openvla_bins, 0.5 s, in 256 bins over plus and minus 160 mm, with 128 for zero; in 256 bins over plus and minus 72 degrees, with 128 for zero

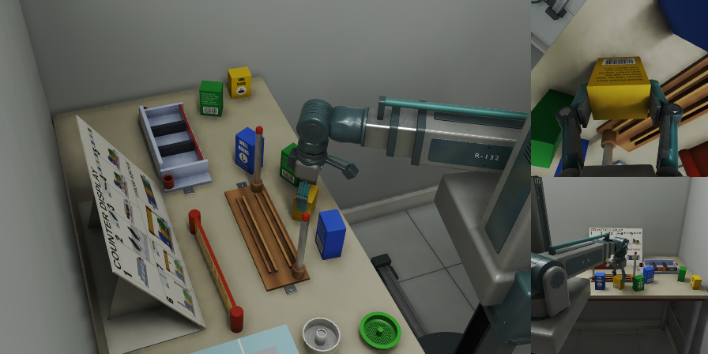R 94 45 1436, -4 70 71, -34 66 -67, 58. Base. Camera 1963, 4 -70 -71

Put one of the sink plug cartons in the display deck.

125 119 118 128 130 130 147 128 128 128
